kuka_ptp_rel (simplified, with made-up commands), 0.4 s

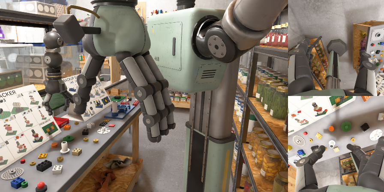R joints 111 59 -120 108 -75 6 -71, 487 -351 185, 0 -1 -100, -88 -48 0, 57, tips 0 -38 144, 23 103 129, 0 37 146, -23 103 129. L joints 154 53 -142 108 -84 33 -108, 464 389 397, 0 -1 -100, 54 -84 1, 126, tips 0 76 145, 23 -74 147, 0 -74 147, -23 -74 147. Torso joints 815. Base. Camera 566 675 502, -44 -86 -25, -89 45 1

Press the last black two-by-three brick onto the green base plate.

R: PTP_REL {A1 -0.05, A2 0.12, A3 -0.06, A4 -0.20, A5 0.09, A6 0.04, A7 -0.31}
R: GRIP(57.8)
L: PTP_REL {A1 -0.11, A2 -0.23, A3 0.17, A4 0.05, A5 0.07, A6 0.08, A7 0.27}
SET_base({forward 6.9, left 54.3, turn_left 7.29})
